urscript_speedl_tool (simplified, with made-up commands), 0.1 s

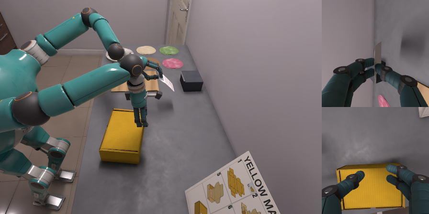R -23 561 512, 17 98 -2, -5 -1 -100, 41, tips 0 -30 145, 12 29 146, -12 29 146. L 33 557 799, 85 52 5, -52 86 -3, 0, tips 0 7 144, 12 -8 146, -12 -7 146. Base. Camera 1537, 5 69 72, 100 -8 0

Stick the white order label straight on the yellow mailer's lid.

right: speedl(in_tool([0.000, 0.000, 0.000, 0.00, 0.00, 0.00]), a=5)
right: rq_move(170)
right: set_thumb([0.000, 0.000, 0.000])
right: set_index([0.000, 0.000, 0.000])
right: set_middle([0.000, 0.000, 0.000])
left: speedl(in_tool([0.191, 0.087, -0.137, 0.02, 0.11, 0.07]), a=5)
left: rq_move(255)
left: set_thumb([0.000, 0.000, 0.000])
left: set_index([0.000, 0.000, 0.000])
left: set_middle([0.000, 0.000, 0.000])
set_base([0.000, 0.000, 0.00])
